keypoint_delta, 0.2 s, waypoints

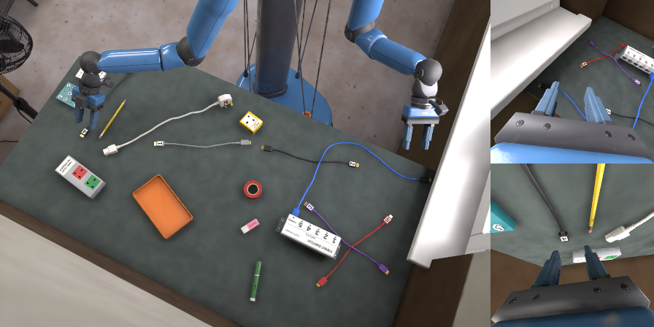R -562 1231 552, -31 75 -59, 90 3 -43, 46. L 528 1124 426, 0 64 -77, -100 0 -1, 49. Base. Camera 2094, 0 95 31, 100 0 0

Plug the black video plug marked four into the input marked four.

R495504515496502506492498498 L534494516512500496512500504 B500500500
